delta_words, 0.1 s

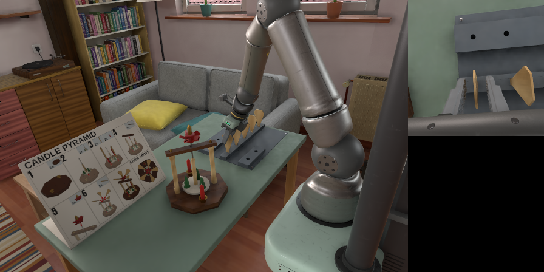R 52 565 995, -34 92 22, 61 4 79, 28. Base. Camera 642, -4 48 88, 100 7 0

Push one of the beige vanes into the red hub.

R right 0 close 28 B500500500
